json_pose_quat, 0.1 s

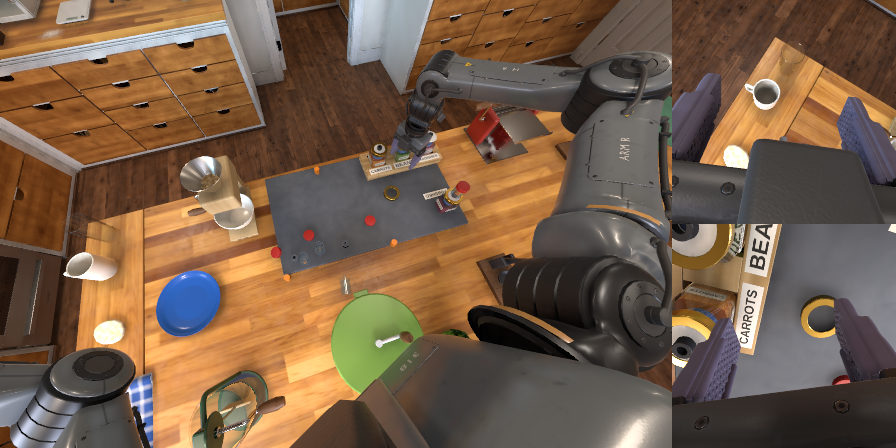R 437 -526 1058, 0 0 -100, -100 -4 0, 74. L 685 472 1422, 71 0 -70, 0 -100 0, 94. Base. Head -39 69. Camera 203 -35 1689, 28 -23 -93, -63 -77 0
{"right": {"position": [0.437, -0.526, 1.058], "rotation": [0.000, -0.720, 0.694, -0.001], "gripper": 0.074}, "left": {"position": [0.685, 0.472, 1.422], "rotation": [0.001, -0.923, -0.001, -0.384], "gripper": 0.094}, "base": [0.000, 0.000, 0.000], "head": [-0.686, 1.200]}

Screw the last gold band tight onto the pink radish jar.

{"right": {"position": [0.428, -0.513, 1.051], "rotation": [0.001, -0.857, 0.516, -0.001]}, "left": {"position": [0.685, 0.472, 1.423]}}
